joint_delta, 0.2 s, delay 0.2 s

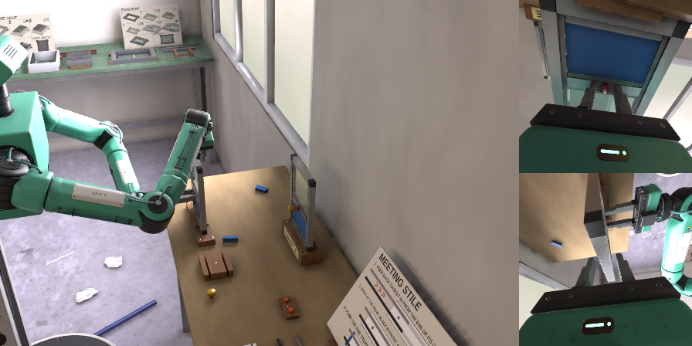R joints 70 10 -59 82 77 -88 -26, 635 86 303, 1 46 -89, -100 1 0, 40. L joints 49 33 -97 106 -45 -81 -74, 612 106 141, 100 -1 0, 1 100 1, 33. Torso joints 777. Base. Camera 388 -1675 1253, 23 84 -50, 96 -27 -1

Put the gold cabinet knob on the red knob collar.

R537519523515533449481500 L500540525612555495491500 B500500500
